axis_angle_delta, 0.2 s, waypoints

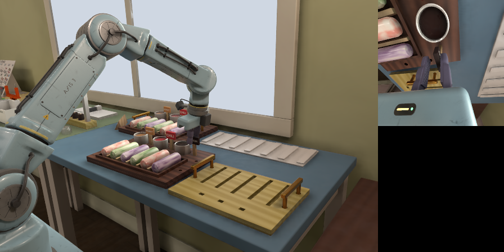R 646 0 80, -1 17 -98, 100 5 0, 22. Base. Camera -89 -628 415, 72 63 -29, 65 -76 -5

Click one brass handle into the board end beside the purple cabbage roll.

position: 0.2 0.1 1.4
base: 0.0 0.0 0.0
